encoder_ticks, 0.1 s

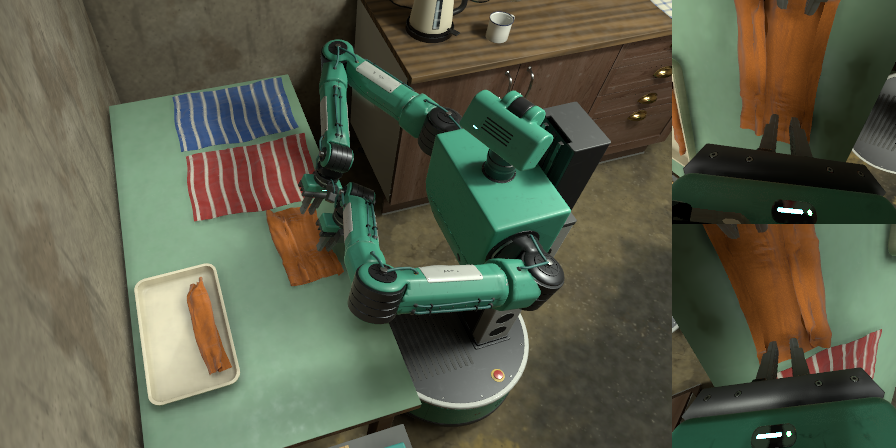R joints 99 65 -102 140 65 -78 -10, 463 -251 855, 41 2 -91, 91 -2 41, 18. L joints 108 1 -106 113 77 -75 24, 454 -111 856, 40 -5 -92, -92 2 -40, 17. Torso joints 498. Base. Camera 721 729 2139, -20 -56 -80, -95 31 2
3174,2782,884,3638,2789,1163,1930,18,3279,2058,840,3334,2925,1197,2315,17,498,0,0,2048

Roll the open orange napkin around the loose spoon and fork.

3181,2776,888,3620,2864,1152,1905,18,3264,2069,857,3319,2980,1203,2277,17,497,0,0,2048
